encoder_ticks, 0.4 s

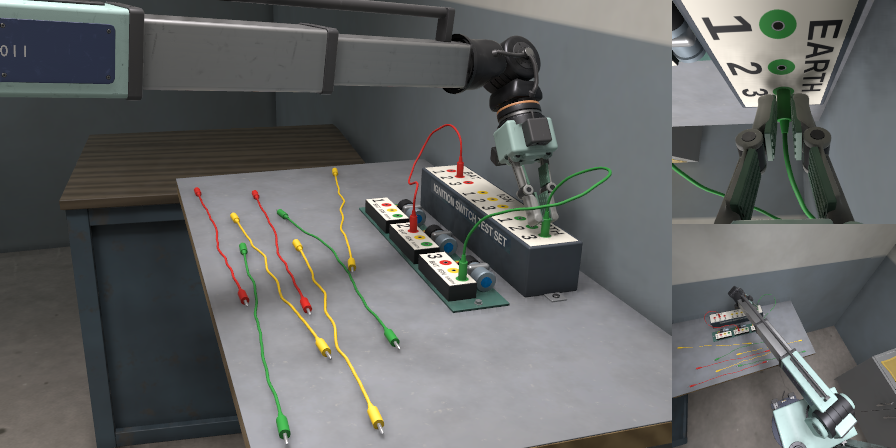R joints -16 83 223 204 -34 -93 107, 899 109 105, 0 -57 -82, 100 0 1, 11. Torso joints 703. Base. Camera 343 -805 478, 25 90 -35, 96 -27 0
1869,2997,223,204,1666,986,3266,11,703,0,0,2048

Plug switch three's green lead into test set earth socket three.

1870,2998,223,204,1669,986,3264,26,704,0,0,2048
